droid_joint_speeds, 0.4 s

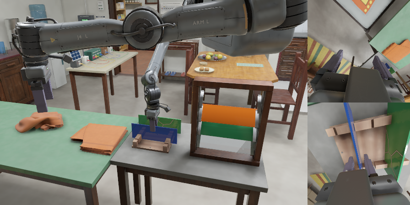R joints 21 65 -80 97 -35 -29 133, 231 -382 857, 0 0 -100, -49 -87 0, 32. L joints 76 -14 -1 15 -56 -93 70, 667 16 1232, 0 0 -100, 0 -100 0, 94. Torso joints 668. Base. Camera 476 779 1527, -19 -90 -40, -98 22 -2

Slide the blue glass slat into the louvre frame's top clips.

[0.00, 0.00, 0.00, -0.01, 0.01, 0.00, -0.01, 1.00, 0.00, 0.00, 0.00, 0.00, 0.00, 0.00, 0.00, 0.00, 0.000, 0.000, 0.000, 0.000]
